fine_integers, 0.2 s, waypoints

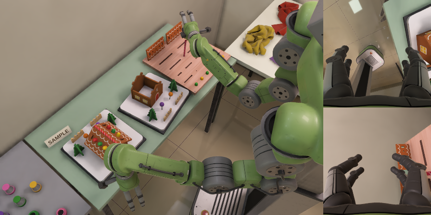R 553 -509 210, 53 -82 -20, -22 9 -97, 69, tips 18 -42 147, 18 43 147, -18 42 146, -18 -42 147. L 460 337 135, 0 0 -100, 74 -67 0, 126, tips 18 74 147, 18 -74 147, -18 -74 147, -18 74 147. Base. Camera 236 586 1100, 21 -52 -83, -92 -38 0
55327,-50874,20966,-7784,21027,-17887,6905,1808,-4239,14689,1842,4266,14657,-1842,4243,14644,-1842,-4244,14657,46004,33683,13544,28702,12703,-36,12610,1842,7400,14657,1842,-7407,14654,-1842,-7408,14654,-1842,7408,14653,0,0,0

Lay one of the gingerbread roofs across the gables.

55637,-53960,22487,-10236,18936,-20417,6910,1809,-4255,14690,1842,4340,14673,-1842,4205,14648,-1842,-4252,14690,46000,33677,13554,28709,12706,-31,12610,1842,7400,14657,1842,-7409,14653,-1842,-7409,14653,-1842,7408,14653,1,-2,2
